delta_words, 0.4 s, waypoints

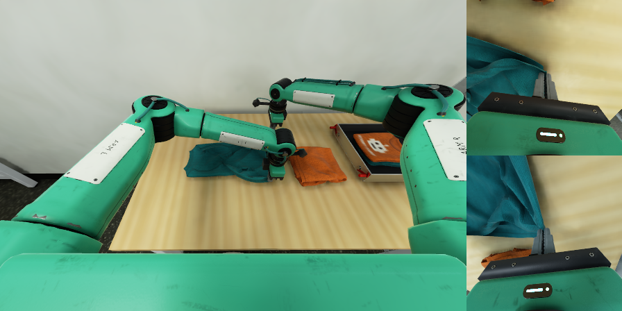R 186 507 574, 1 100 0, 3 0 100, 2. L 154 559 343, 0 100 0, -2 0 -100, 3. Base. Head 0 50. Camera 586, 0 77 64, 100 0 0

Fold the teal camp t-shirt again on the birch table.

R left 1 up 4 away 1 tipaway 0 close 2 L up 11 near 3 tipright 1 close 3 B500501500
